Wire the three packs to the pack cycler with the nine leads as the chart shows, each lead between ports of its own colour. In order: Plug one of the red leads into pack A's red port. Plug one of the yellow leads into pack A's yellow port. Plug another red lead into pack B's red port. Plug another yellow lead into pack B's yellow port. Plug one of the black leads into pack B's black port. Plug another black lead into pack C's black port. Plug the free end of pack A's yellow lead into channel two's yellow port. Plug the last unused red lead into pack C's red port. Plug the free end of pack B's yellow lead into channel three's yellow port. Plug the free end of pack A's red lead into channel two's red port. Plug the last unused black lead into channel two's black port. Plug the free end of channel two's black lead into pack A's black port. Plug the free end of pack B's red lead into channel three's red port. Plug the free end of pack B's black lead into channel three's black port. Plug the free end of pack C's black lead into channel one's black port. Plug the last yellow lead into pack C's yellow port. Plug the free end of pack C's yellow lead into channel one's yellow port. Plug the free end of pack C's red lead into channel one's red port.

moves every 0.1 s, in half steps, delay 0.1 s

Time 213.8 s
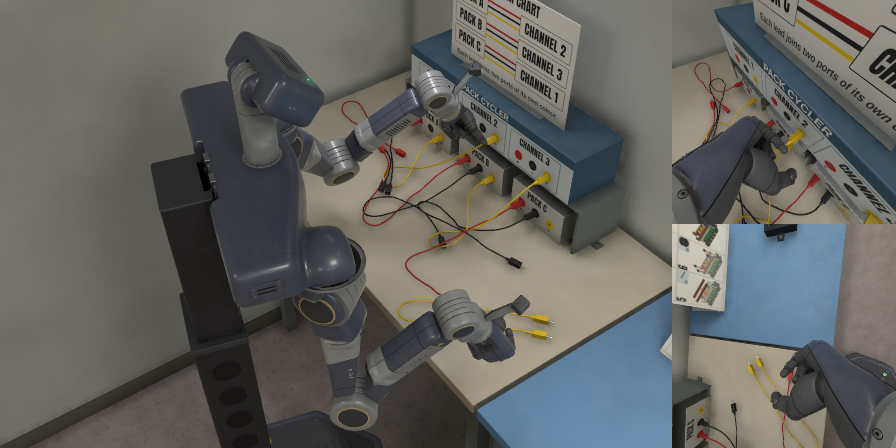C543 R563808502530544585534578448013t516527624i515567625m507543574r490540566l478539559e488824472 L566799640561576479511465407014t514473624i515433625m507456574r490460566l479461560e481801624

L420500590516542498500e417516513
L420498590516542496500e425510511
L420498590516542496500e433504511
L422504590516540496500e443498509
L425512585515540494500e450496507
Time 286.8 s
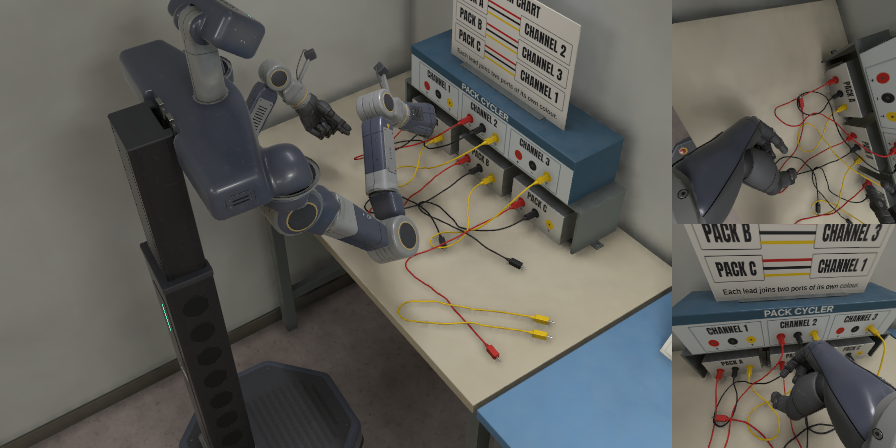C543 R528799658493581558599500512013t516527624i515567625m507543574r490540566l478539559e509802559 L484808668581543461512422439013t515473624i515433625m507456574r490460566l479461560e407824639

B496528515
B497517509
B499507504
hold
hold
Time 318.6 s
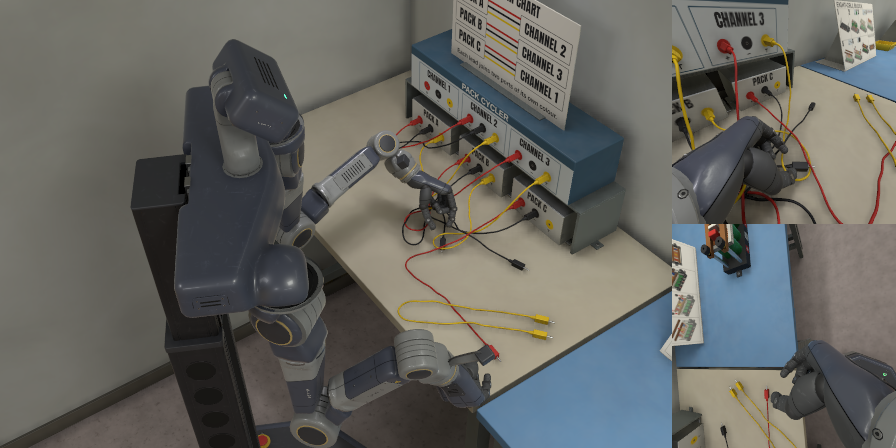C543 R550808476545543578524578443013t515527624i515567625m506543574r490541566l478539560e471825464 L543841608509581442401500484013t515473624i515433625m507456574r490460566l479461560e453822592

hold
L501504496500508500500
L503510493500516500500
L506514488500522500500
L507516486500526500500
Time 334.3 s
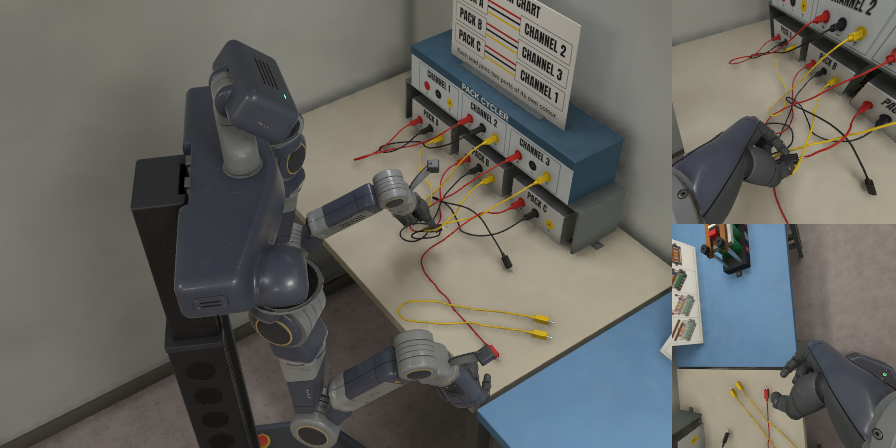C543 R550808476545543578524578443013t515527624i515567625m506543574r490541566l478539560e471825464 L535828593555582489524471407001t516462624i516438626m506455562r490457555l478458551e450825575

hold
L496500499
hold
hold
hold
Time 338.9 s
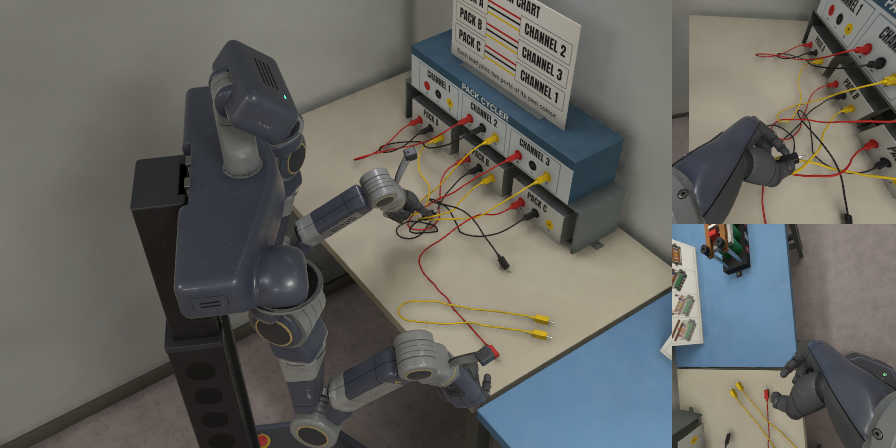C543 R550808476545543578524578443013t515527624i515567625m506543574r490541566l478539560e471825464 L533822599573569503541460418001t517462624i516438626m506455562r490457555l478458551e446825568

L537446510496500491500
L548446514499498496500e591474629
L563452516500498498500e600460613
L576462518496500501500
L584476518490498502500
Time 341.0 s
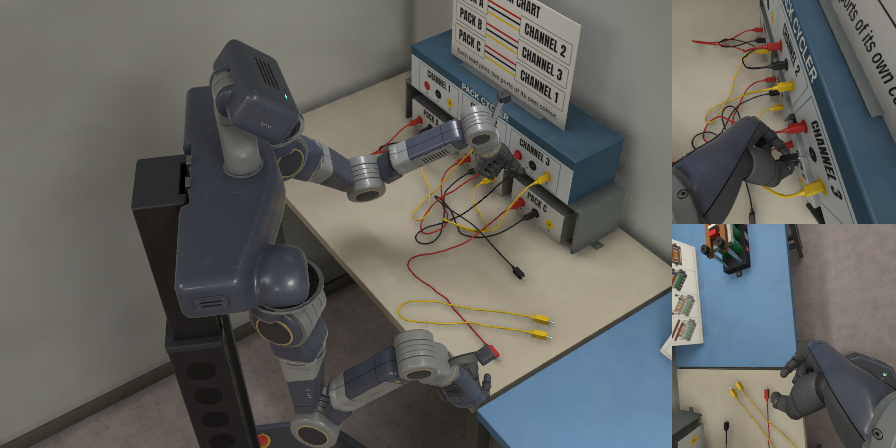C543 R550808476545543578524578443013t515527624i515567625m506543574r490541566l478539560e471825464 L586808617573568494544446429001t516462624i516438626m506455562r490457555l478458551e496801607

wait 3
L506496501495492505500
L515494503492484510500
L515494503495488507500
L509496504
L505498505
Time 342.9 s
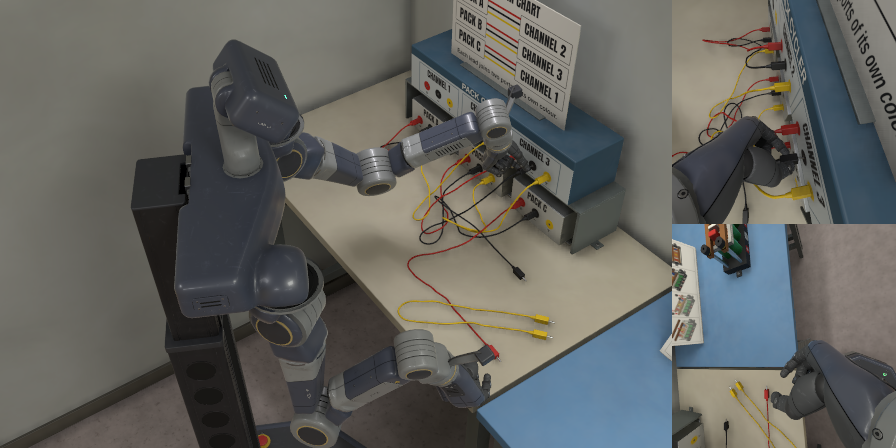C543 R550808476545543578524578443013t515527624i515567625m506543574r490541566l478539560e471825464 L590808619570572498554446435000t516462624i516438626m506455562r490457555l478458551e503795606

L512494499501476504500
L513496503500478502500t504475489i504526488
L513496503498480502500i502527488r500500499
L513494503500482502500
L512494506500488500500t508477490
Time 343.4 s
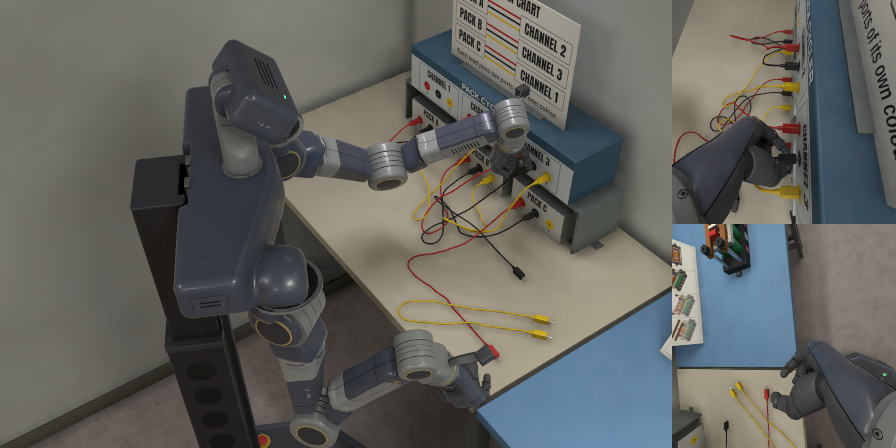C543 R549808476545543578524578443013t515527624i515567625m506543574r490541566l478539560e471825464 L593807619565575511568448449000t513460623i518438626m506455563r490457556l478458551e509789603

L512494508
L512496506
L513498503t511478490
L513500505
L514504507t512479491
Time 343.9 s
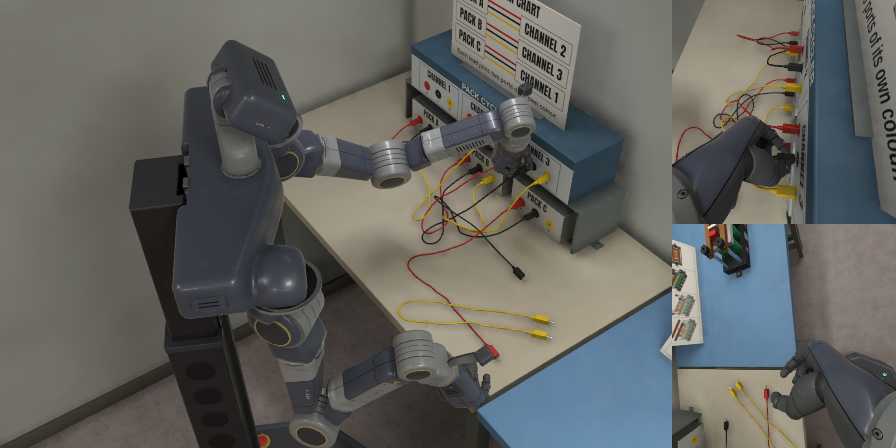C543 R549808476545543578524578443013t515527624i515567625m506543574r490541566l478539560e471825464 L593807619564576513571448451000t511458623i518437626m506455563r490457556l478458551e512787602

L512502509
L510500510
L511498512t513479491
L510496508
L511494504
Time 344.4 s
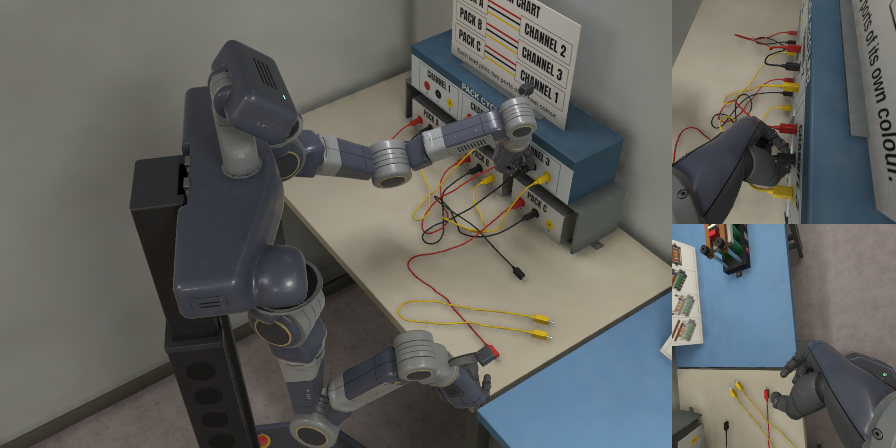C543 R550808476545543578524578443013t515527624i515567625m506543574r490541566l478539560e471824464 L594807620564575513570448451000t512458623i518437626m506455563r490457556l478458551e512786602

L513496503t514479491
L513500505
L512502506502502498500
L505500503501510496500t506479491
L496500501501516494500
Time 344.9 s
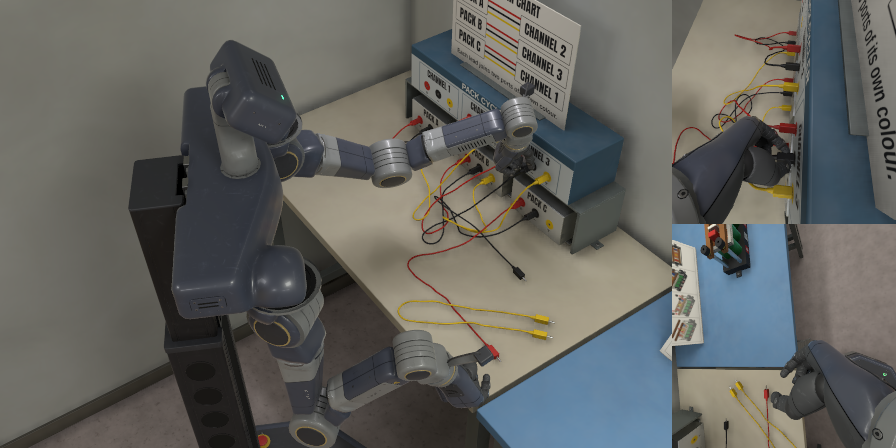C543 R549808476545543578524578443013t515527624i515567625m506543574r490541566l478539560e471824464 L594807620565575511569448449000t512458623i518436626m506455563r490457556l478458551e511787602

L491500496501518494500
L486500493501516496500
L488500492
L490498492t504476489i502527489
hold
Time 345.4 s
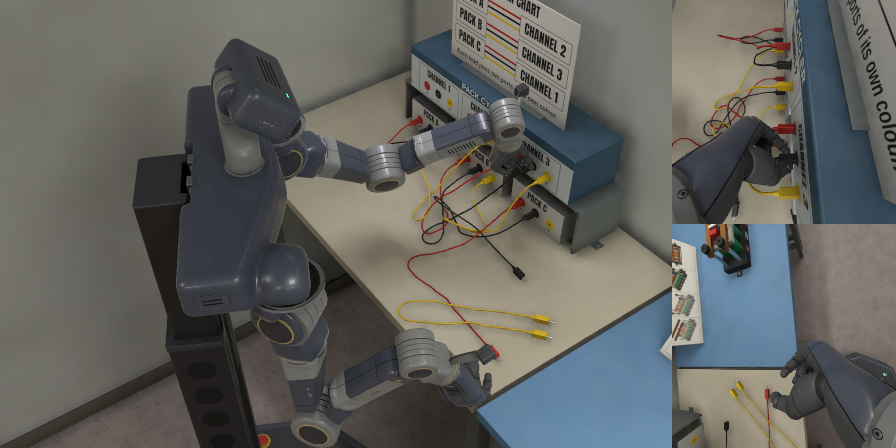C543 R550808476545544578524578443013t515527624i515567625m506543574r490541566l478539560e471825464 L593807620568573505562446443000t514460624i518438626m506455563r490457556l478458551e507791604

hold
hold
L495496497500500500500
hold
hold
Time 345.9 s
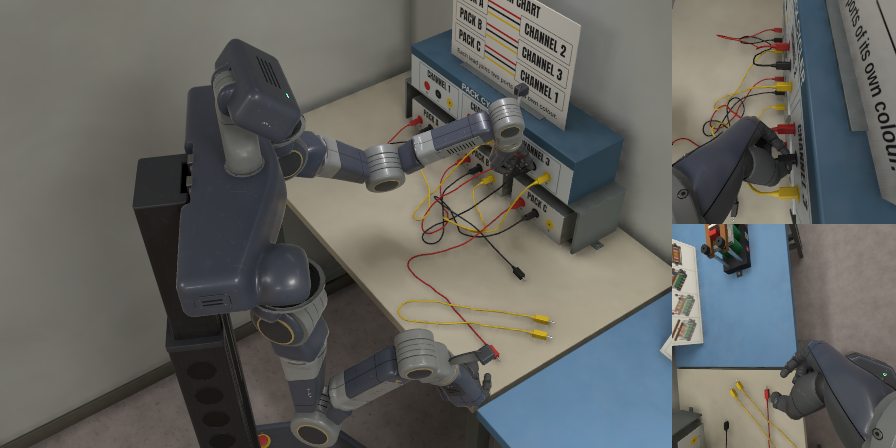C543 R550808476545543578524578443013t515527624i515567625m506543574r490541566l478539560e471825464 L593807620569572505561446442000t512460624i516438626m506455563r490457556l478458551e507791604

hold
L498498498500500500500
hold
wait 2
L498498498
Lt504476489
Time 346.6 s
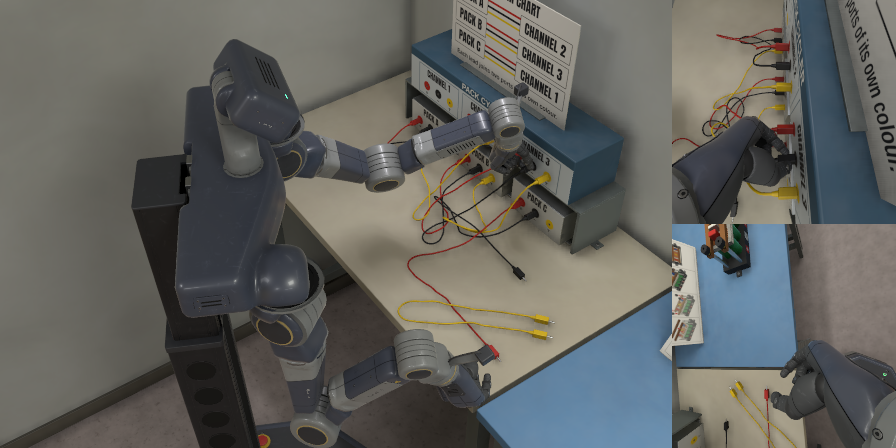C543 R550808476545543578524578443013t515527624i515567625m506543574r490541566l478539560e471825464 L594807620569572506561446442000t512460624i515438626m506455563r490457556l478458551e507791604

hold
hold
hold
L495498497t502486495i502515495
L492500492t500499500i500502500
L489500488500502502500t500501500i500499500
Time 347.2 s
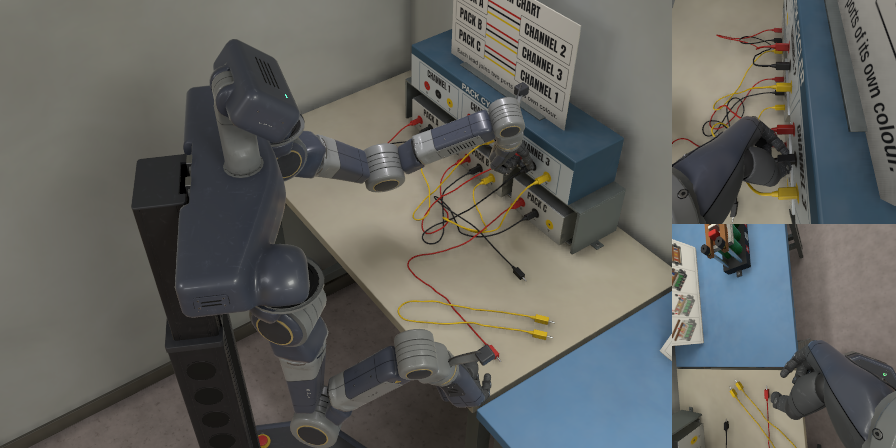C543 R550808476545543578524578443013t515527624i515567625m506543574r490541566l478539560e471825464 L594807620569572506561446442000t511460624i515437626m506455563r490457556l478458551e507791604

Lt500502500i500497500
Lt500503499i500497499
Lt501509500i500495499m500500502r500501502l500501501
Lt502510500i499495499m500502504r500502504l500501504
Lt503508501i500497500m500501507r500501503l500501503
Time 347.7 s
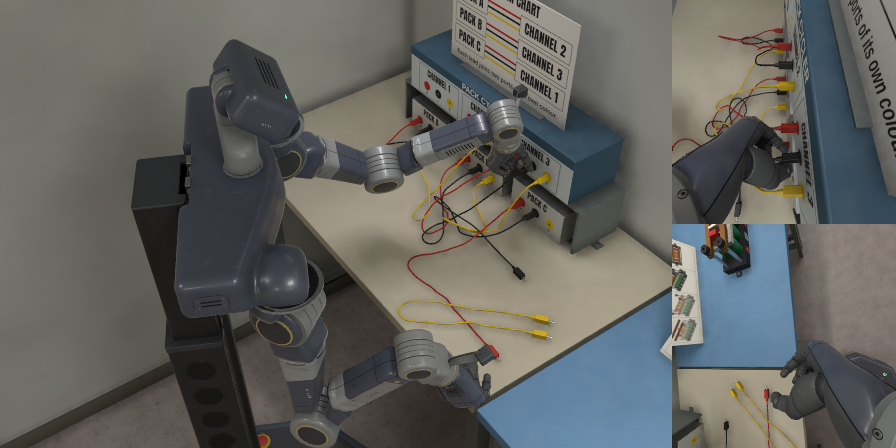C543 R549808476545543578524578443013t515527624i515567625m506543574r490541566l478539560e471825464 L592807618568573505561447442006t512465624i515432626m506455564r490457556l478459551e507792604

L498498500i500502500m500501507r500501506l501501505
Li500504500m500502504l500500503
Lt501501500m500501503l500500503
Lm500500502r500500502l500500502
L494494499r500500502
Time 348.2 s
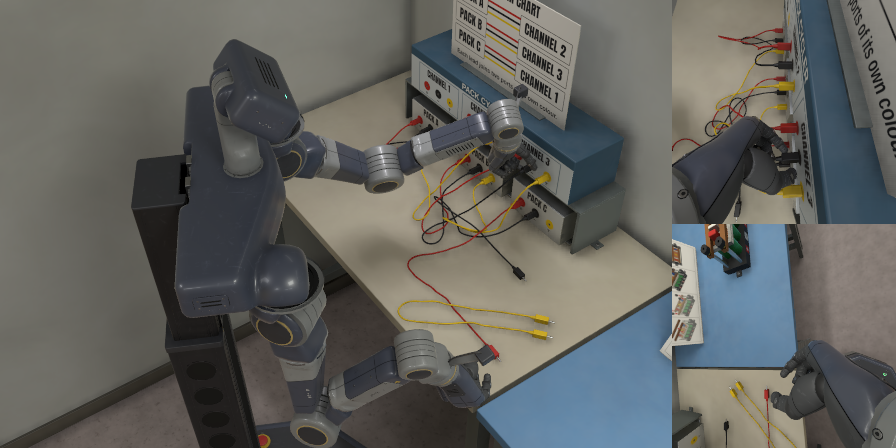C543 R550808476545543578524578443013t515527624i515567625m506543574r490541566l478539560e471825464 L592807619568573505561447442013t515473624i515432626m506458572r490459564l478460557e507792604

L489488498
L481482498m500499501l501500501
L472472496500502500500r500501501
L469470491502512502500m500499501
L476474483509532502500l500501501
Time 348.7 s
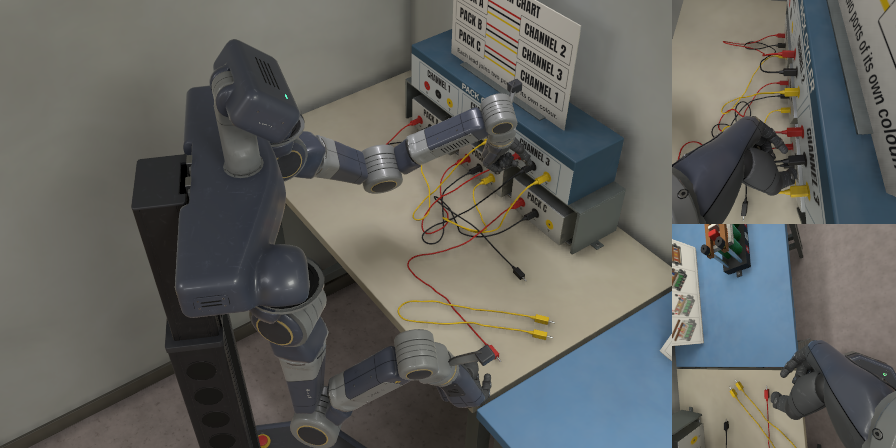C543 R550808476545543578524578443013t515527624i515567625m506543574r490541566l478539560e471825464 L588802618568573504560447440014t515473624i515433626m506457573r490460566l479460559e506792605

L484484475515550503500
L489490470519564504500e470512523
L493492463521572503500e467512526
L493496459520572499500e466516522
L492498455522572497500e463520519
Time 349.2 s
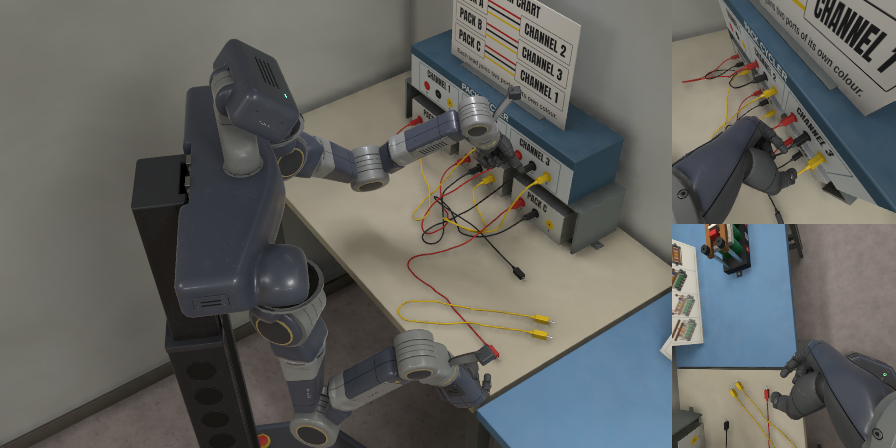C543 R550808476545543578524578443013t515527624i515567625m506543574r490541566l478539560e471825464 L584799608560576477513462408014t515473624i515433626m506456574r490460566l479461560e497797611

L491498453521574495500e462520515
L493498450519574494500e462518515
L492500448519574492500e462516513
L491512453518570488500e458522505
L492536457516562488500e451532499
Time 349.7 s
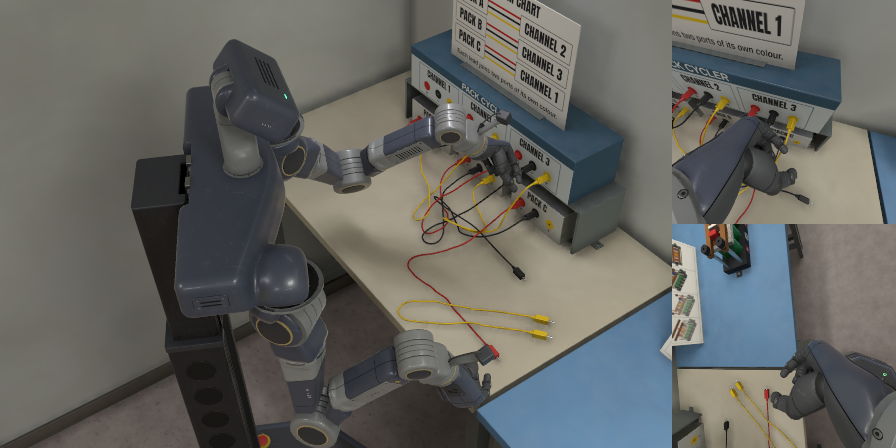C543 R550808476545543578524578443013t515527624i515567625m506543574r490541566l478539560e471825464 L582800595544579457452480414014t515473624i515433626m506456574r490460566l479461560e489801614

L493566463512556489500e446538488
L495594468510550490500e439544477
L496610472508544490500e440542471
L496614472508542490500e448534471
L495604477506536490500e462526476
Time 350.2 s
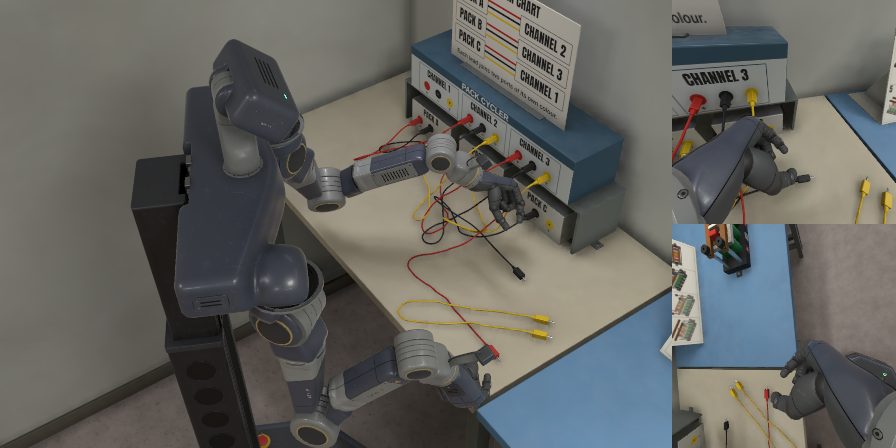C543 R550808476545543578524578443013t515527624i515567625m506543574r490541566l478539560e471825464 L580823585528581448416494447014t515473624i515433626m506456574r490460566l479461560e474811610

L494588485503526493500e475518481
L496564493501514496500e485510487
L497534497
L498514498
hold
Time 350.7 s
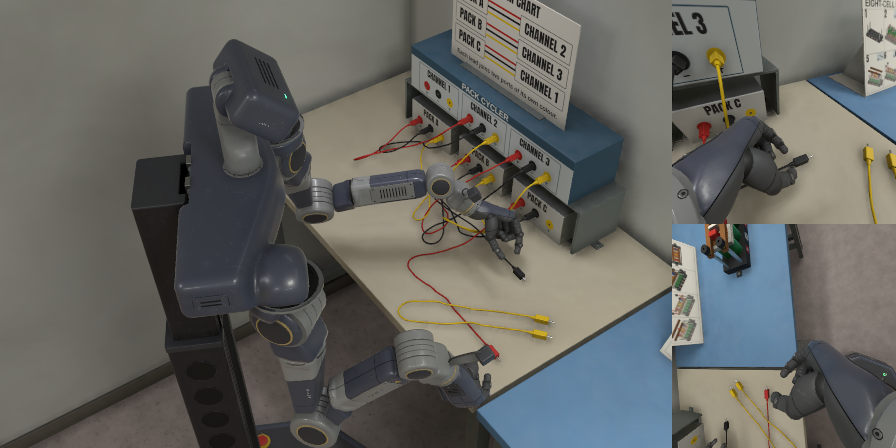C543 R550808476545543578524578443013t515527624i515567625m506543574r490541566l478539560e471824464 L580840582523581445408500462014t515473624i515433626m506456574r490460566l479461560e467815606

L498500500
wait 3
L504504491502498500500
L511512483502494500500
L517518476500492500500
L519522475500492500500
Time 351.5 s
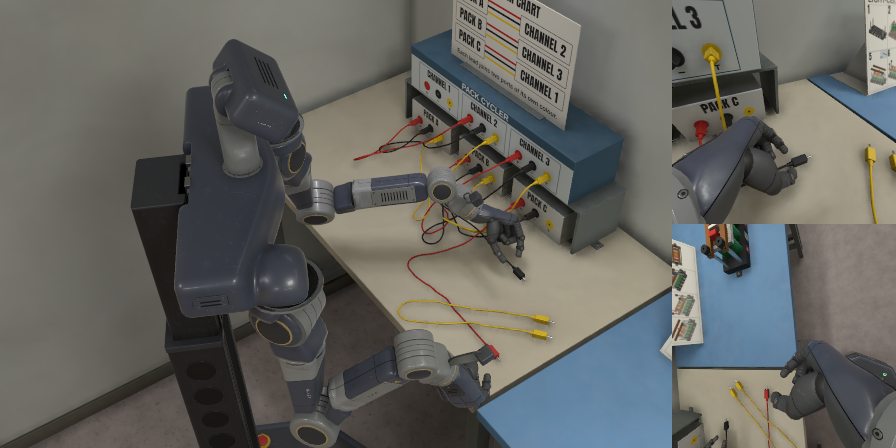C543 R550808476545543578524578443013t515527624i515567625m506543574r490541566l478539560e471825464 L581842580524581446409500459014t515473624i515433626m506456574r490460566l479461560e468816605

L514524480500494500500
L508524488
L502520491
L499516494
L499508496
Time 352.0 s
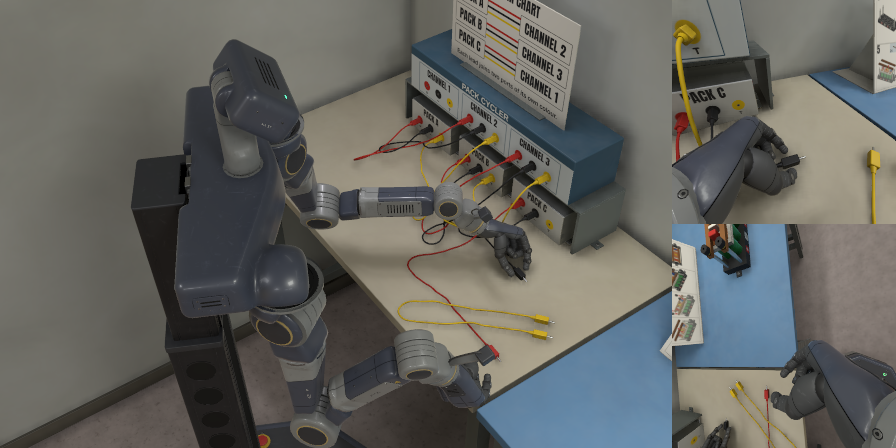C543 R550808476545543578524578443013t515527624i515567625m506543574r490541566l478539560e471824464 L585849576526581447410500456014t515473624i515433626m506456574r490460566l479461560e470817602

hold
hold
L500502498t499496500i500505500
L499500496
Lt499495500i500506500
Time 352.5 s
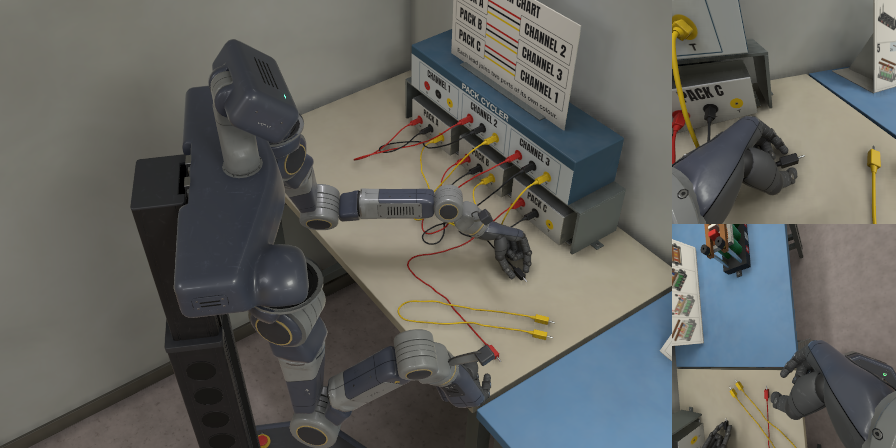C543 R550808476545543578524578443013t515527624i515567625m506543574r490541566l478539560e471824464 L585850575526581447410500456011t515472624i515435626m506456574r490460566l479461560e470817602

Lt500495500i501506500
Lt500495500i501506500
Lt500495500i501506500
L501490496t499496498i500505498
L506478488t500487495i502514494m500500498r500499498l500500498
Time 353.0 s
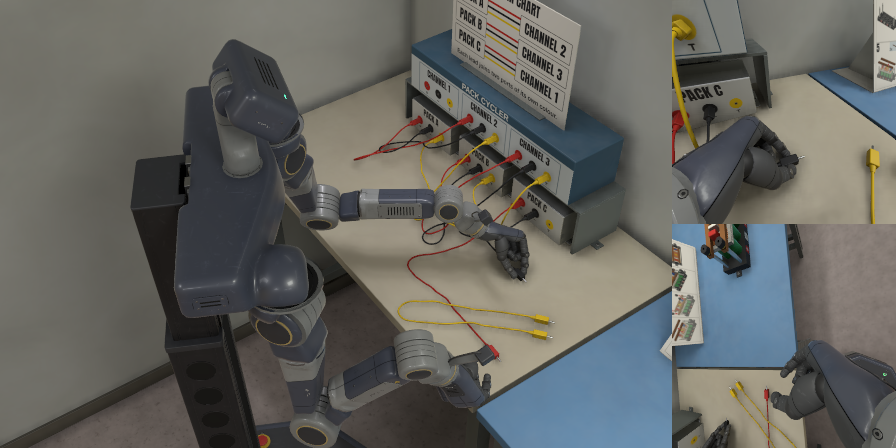C543 R550808476545543578524578443013t515527624i515567625m506543574r490541566l478539560e471825464 L585849574526581447410500456003t515467625i516442626m506456574r490460566l479461560e471817602

L513464475t501482493i503518492m500500497r500500497l501500497
L518456461500498498500t502489497i502510497m500500497r500500497
L523454448502494500500m500500497r500500497l501499497
L527454438502492500500m500500497r500500497e551482497
L528452434500492498500m500500497r500500497l501500498
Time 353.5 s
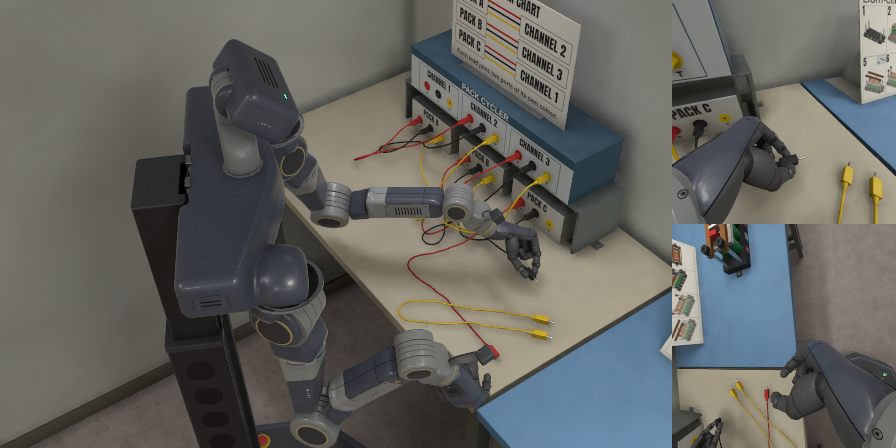C543 R550808476545543578524578443013t515527624i515567625m506543574r490541566l478539560e471825464 L590839565527581449412500453002t516466624i516442626m506456570r490460562l479460556e477815601

L525452437500494500500t501487496i502513495m500500497r500500497l500500498
L518448443500494500500t501490497i501511496m500500497l500500498
L511444450500494498500m500500497r500499497l500500498
L508444453500494500500i501510496m500500497l500499498
L508442455500496500500m500500497
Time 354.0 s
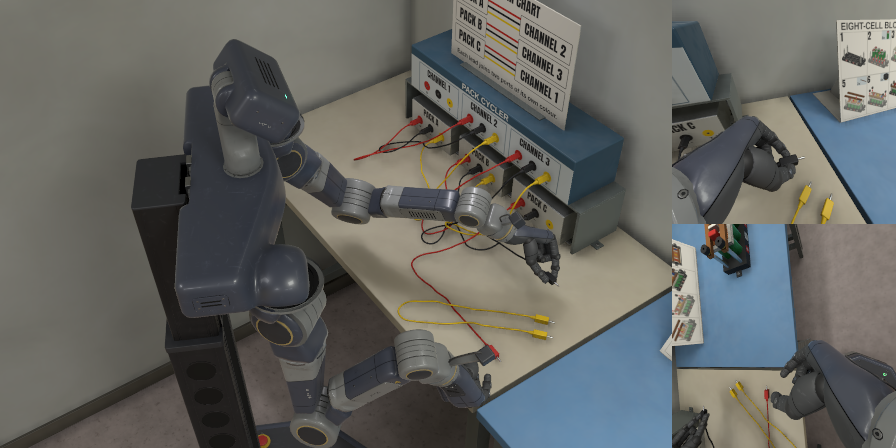C543 R550808476545543578524578443013t515527624i515567625m506543574r490541566l478539560e471824464 L596825549531581450415500448003t515467624i516443625m506456566r491459558l479460553e490810598

L508442455500496500500m500499498r499499499e549470489
L508446455500496500500e546468487
L506456462500496500500r499499499l500499499e538474485
L502466473r500499499
L499480488r500498499
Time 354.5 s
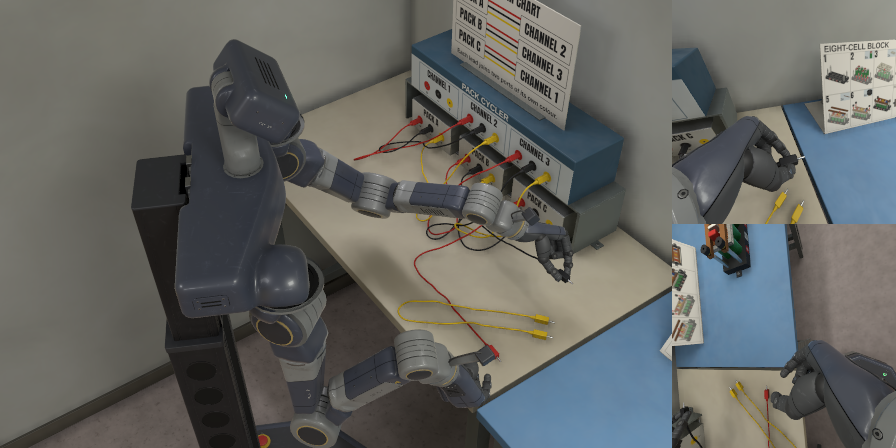C543 R550808476545543578524578443013t515527624i515567625m506543574r490541566l478539560e471824464 L598812537533581452417500444003t515467624i516442625m507455563r490458556l478459551e502802594

L499492496
hold
hold
hold
hold
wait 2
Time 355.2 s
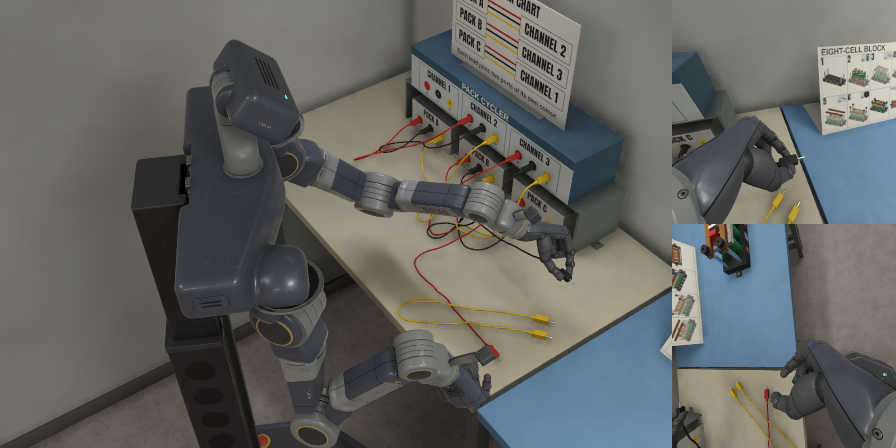C543 R550808476545543578524578443013t515527624i515567625m506543574r490541566l478539560e471825464 L599810536533581451417500444003t515467624i516442625m507455563r490457556l478458551e504801593

hold
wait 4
L489486515500496500500t503489497
L477472534498494500500
L463454556497492503500
L453438572495490503500t502488496i502511496
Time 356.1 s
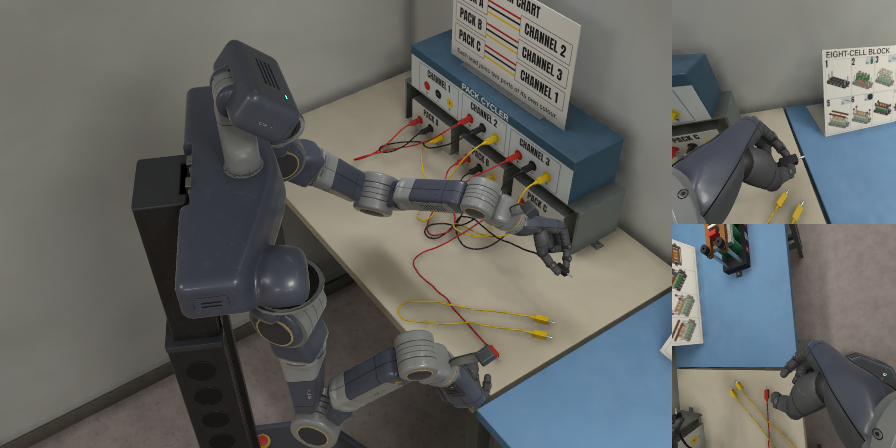C543 R550808476545543578524578443013t515527624i515567625m506543574r490541566l478539560e471825464 L597807540534581452418500442003t516466624i516442625m507455563r490457556l478458551e503802594

L447432582495490503500t501486495i502514495e484494538
L445434584495488505500t501484494i503516494e485490542
L442444589495484505500t501482494i503518493e482494537
L439456594493482506500t502480492i504521491e475500532
L438466598491480506500t502478491i504523490e470502531
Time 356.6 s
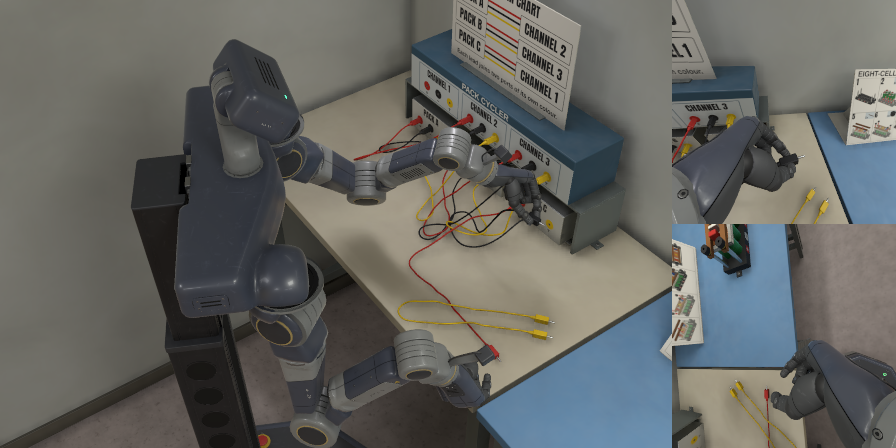C543 R550808476545543578524578443013t515527624i515567625m506543574r490541566l478539560e471825464 L583791562537579452426494433002t516466624i516442625m507455563r490457556l478458551e497801604

L437470601490478509500e470502531
L437472601490476509500e470500529
L437474601491476506500e470498529
L439482600489476507500e467502526
L440492598487474507500e466504522
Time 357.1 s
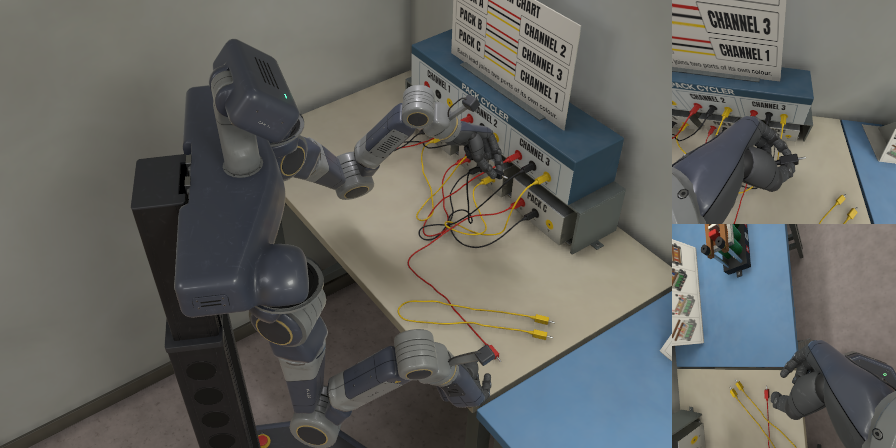C543 R550808476545543578524578443013t515527624i515567625m506543574r490541566l478539560e471824464 L567782590543577453443483420001t516465623i519442626m506455563r490457556l478458551e488802613

L444502595487472507500
L445508593487472507500
L445510591487470507500t504483494i501521491m500500499
L445512591487470505500t504485495i501519492
L447514590487472505500t504487496i500517493e463506510
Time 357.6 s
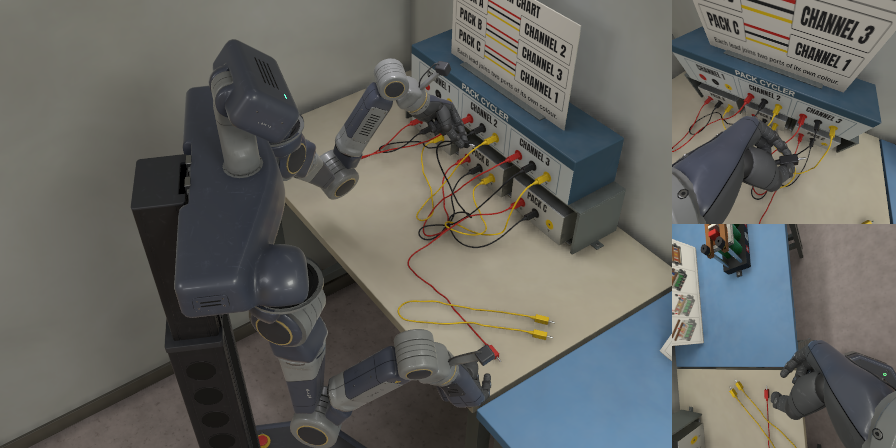C543 R550808476545543578524578443013t515527624i515567625m506543574r490541566l478539560e471825464 L552783617551574456467469411001t516465623i519442626m506455563r490457556l478458551e479805616

L450514587487472505500t503492498i499512496e466502512
L457516580489474505500i499511496e473502508
L463520572490476502500t501490497e479504505
L469522569490478502500i501510497
L472522566490478502500
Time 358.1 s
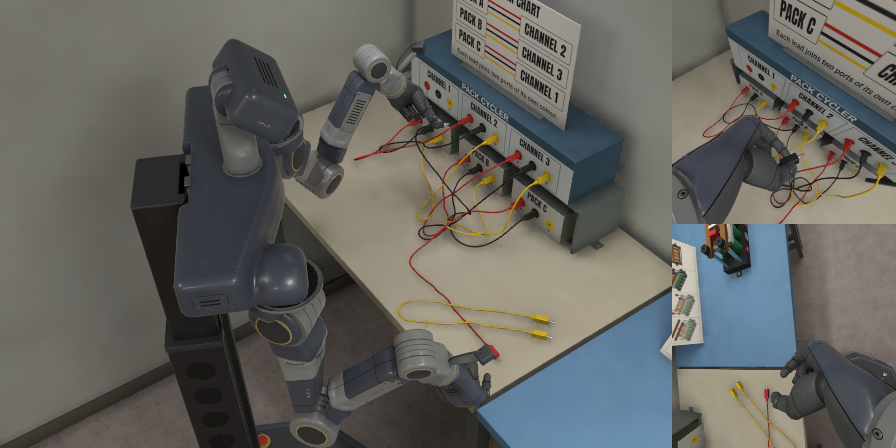C543 R550808476545543578524578443013t515527624i515567625m506543574r490541566l478539560e471825464 L540788641559571461491457410003t518467624i516443625m507455562r490457556l478458551e470806619

L472520566490478502500
L472520566490480502500
L472520566492480502500
L473520562492480502500
L478516548494484501500e488494509
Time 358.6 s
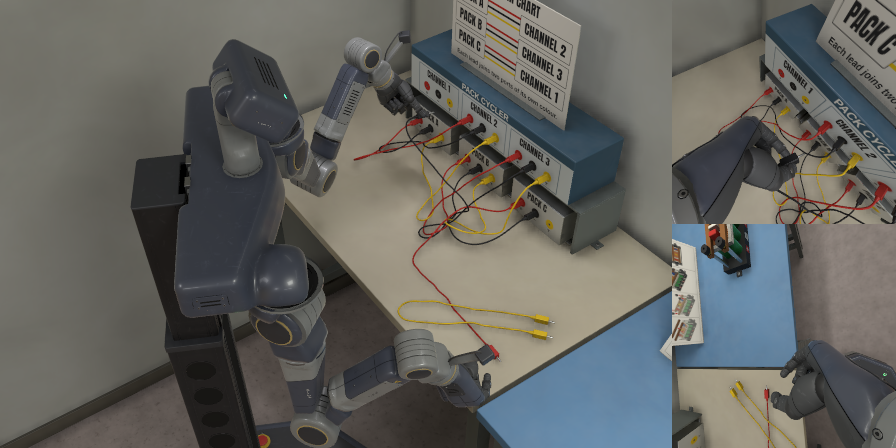C543 R550808476545543578524578443013t515527624i515567625m506543574r490541566l478539560e471825464 L533794660564569466510449415003t518466624i516442626m507455562r490457556l478458551e467806620

L486510530496490501500
L493502514498494500500t499490497i502511496
hold
hold
hold
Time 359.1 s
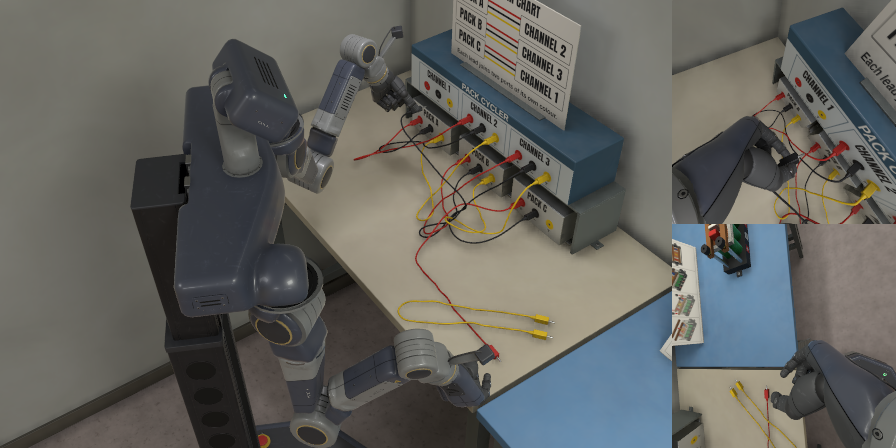C543 R550808476545543578524578443013t515527624i515567625m506543574r490541566l478539560e471825464 L530797668567568469518445418003t517466624i516442626m507455562r490457556l478458551e465805622

hold
hold
hold
hold
L497498497
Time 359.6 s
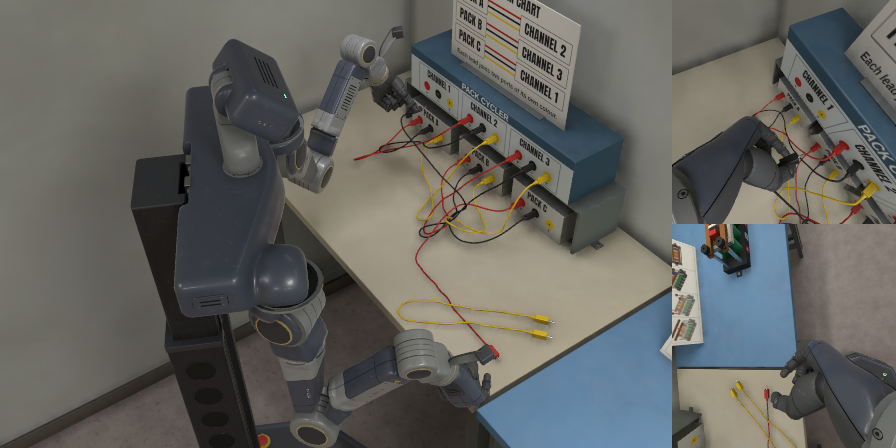C543 R550808476545543578524578443013t515527624i515567625m506543574r490541566l478539560e471825464 L530797668567568469518445418003t517466624i516442626m507455562r490457556l478458551e465805622

hold
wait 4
Lt499490497
hold
hold
hold
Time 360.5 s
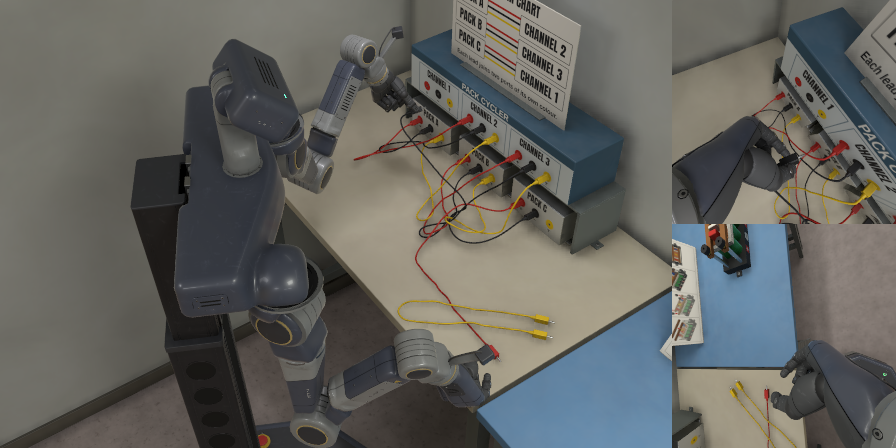C543 R550808476545543578524578443013t515527624i515567625m506543574r490541566l478539560e471825464 L530797668567568469518445418003t517466624i516442626m507455562r490457556l478458551e465805622

hold
hold
hold
hold
hold
hold
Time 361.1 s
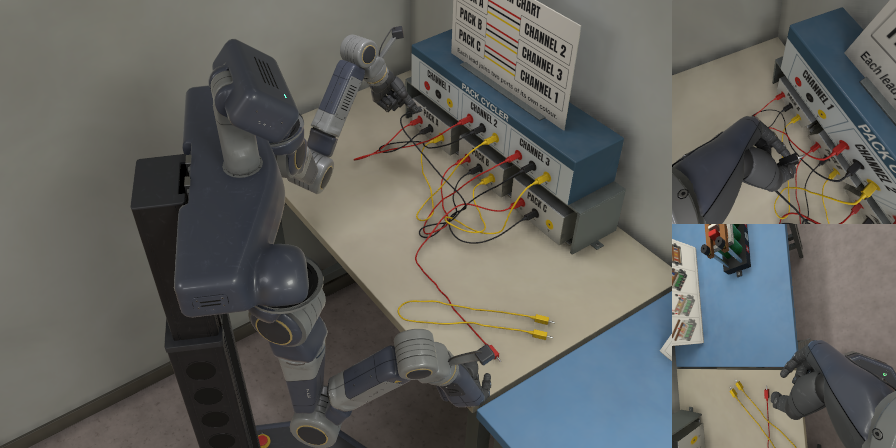C543 R550808476545543578524578443013t515527624i515567625m506543574r490541566l478539560e471825464 L530797668567568469518445418003t516466624i516442626m507455562r490457556l478458551e465805622

hold
hold
hold
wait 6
L494500512500496500500
L492504527500492500500
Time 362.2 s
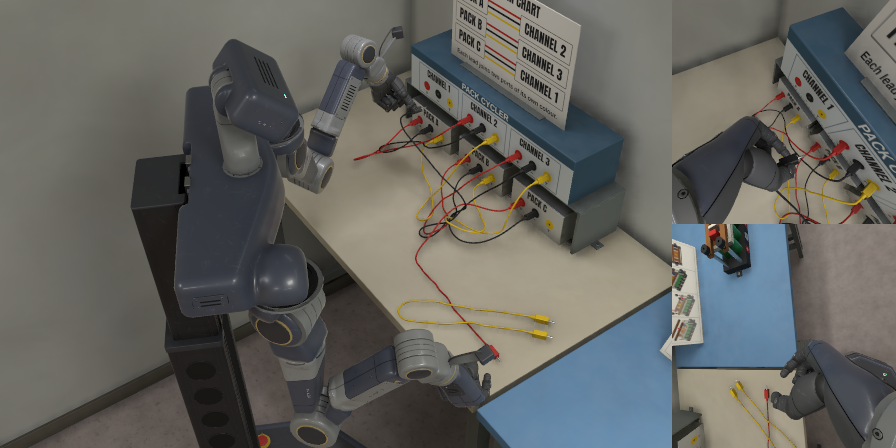C543 R550808476545543578524578443013t515527624i515567625m506543574r490541566l478539560e471825464 L530797668567568469518445418003t516466624i516442626m507455562r490457556l478458551e465805622

L487508540500488500500
L482510549502486500500
L482512555502484500500
L482512555502484498500
L482510555500484500500
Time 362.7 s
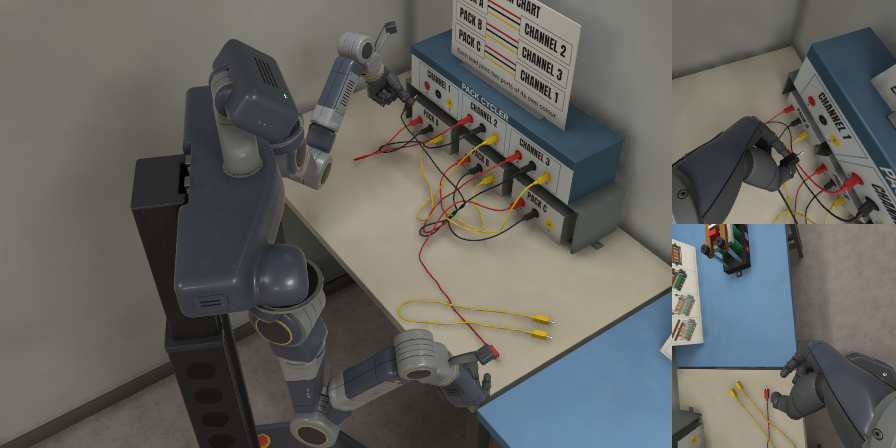C543 R550808476545543578524578443013t515527624i515567625m506543574r490541566l478539560e471825464 L526800683571567479529445421003t516466624i516443626m507455562r490457556l478458551e465803624

L483510553500484500500i502511496
L485512551502484500500e494488512
L489512543502486500500e494490512
L505510523500488500500
L523508501502490500500
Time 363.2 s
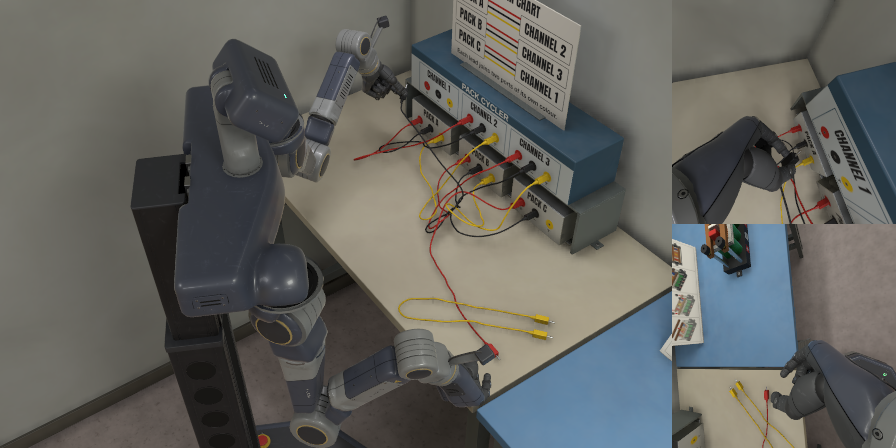C543 R550808476545543578524578443013t515527624i515567625m506543574r490541566l478539560e471824464 L524804696573567488538445426003t516467624i516443625m507455562r490457556l478458551e464800626

L534510488502490500500
L537510483500492500500
L534510488500494500500
L532508495500496500500
L527506500
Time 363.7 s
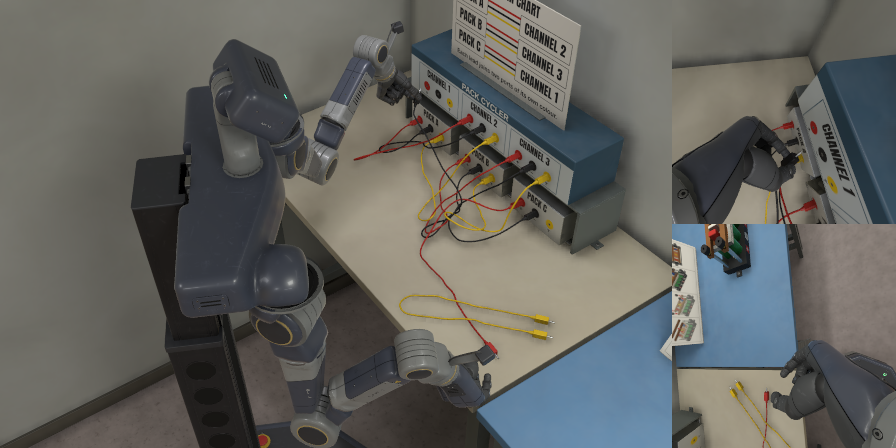C543 R550808476545543578524578443013t515527624i515567625m506543574r490541566l478539560e471825464 L533807694573567493544445428003t516467624i516443625m507455562r490457556l478458551e468801625

L524502505
L515498505
L507498503
hold
hold
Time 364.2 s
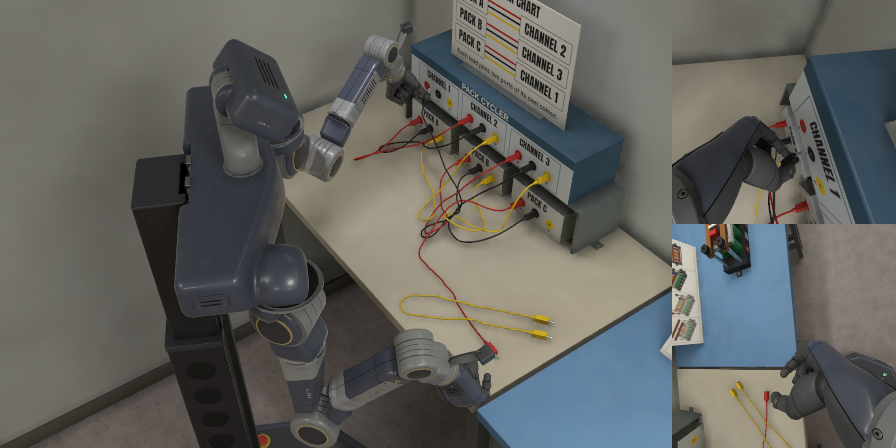C543 R550808476545543578524578443013t515527624i515567625m506543574r490541566l478539560e471825464 L538808696573568493544445429003t516467624i516443625m507455562r490457556l478458551e472799626

hold
hold
hold
hold
hold
hold
